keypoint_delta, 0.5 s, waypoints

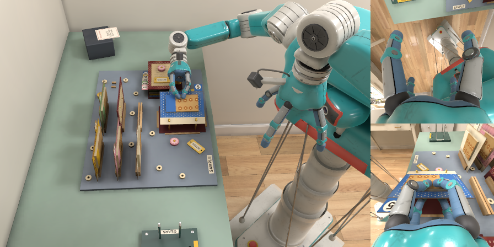R 10 791 814, 7 35 -94, -71 67 20, 10, tips 0 -10 123, 11 0 122, 0 13 123, -14 0 123. L 221 486 432, 0 100 0, -66 0 75, 126, tips 0 73 123, 73 0 123, 0 -73 123, -73 0 123. Base. Camera 883, 2 75 66, 100 -3 0

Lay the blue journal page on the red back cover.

R501496488491548519505532520t501506497i496500498m503491496r508500496 L500500500 B500500500
